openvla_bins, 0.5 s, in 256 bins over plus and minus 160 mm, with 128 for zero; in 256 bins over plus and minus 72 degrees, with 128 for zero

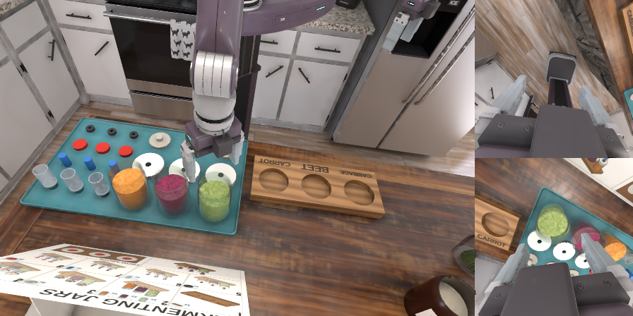R -53 16 581, -8 64 76, -85 35 -39, 94. L 466 -341 782, -8 64 76, -77 45 -45, 94. Base. Camera 641, 8 -64 -76

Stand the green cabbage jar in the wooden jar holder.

130 143 141 129 129 128 255 128 128 128 128 128 128 255 128 128 128
